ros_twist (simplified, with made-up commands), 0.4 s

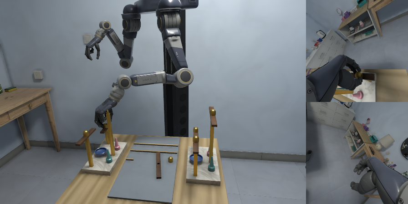R 331 -330 393, 0 0 -100, 100 0 0, 30, tips 15 24 125, 24 70 126, 7 69 125, -10 40 66, -21 39 59. L 486 199 134, 0 1 -100, -98 20 0, 15, tips 16 -32 124, 23 -62 125, 6 -62 125, -10 -41 57, -21 -40 52. Base. Camera 802 1185 605, -49 -80 -34, -84 54 -5

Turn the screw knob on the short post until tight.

right_twist: {linear: {x: 0.000, y: 0.002, z: 0.001}, angular: {x: 0.00, y: 0.00, z: 0.00}}
right_gripper: {position: 0.030}
right_thumb: {thumb_x: 0.000, thumb_y: 0.000, thumb_z: 0.000}
right_index: {index_x: 0.000, index_y: 0.000, index_z: 0.000}
right_middle: {middle_x: 0.000, middle_y: 0.000, middle_z: 0.000}
right_ring: {ring_x: 0.000, ring_y: 0.000, ring_z: 0.000}
right_little: {little_x: 0.000, little_y: 0.000, little_z: 0.000}
left_twist: {linear: {x: -0.002, y: 0.003, z: -0.004}, angular: {x: -0.01, y: 0.01, z: -1.64}}
left_gripper: {position: 0.000}
left_thumb: {thumb_x: 0.000, thumb_y: 0.000, thumb_z: 0.000}
left_index: {index_x: 0.000, index_y: 0.000, index_z: 0.000}
left_middle: {middle_x: 0.000, middle_y: 0.000, middle_z: 0.000}
left_ring: {ring_x: 0.000, ring_y: -0.002, ring_z: -0.002}
left_little: {little_x: -0.001, little_y: -0.002, little_z: -0.003}
cmd_vel: {linear: {x: 0.000, y: 0.000}, angular: {z: 0.000}}
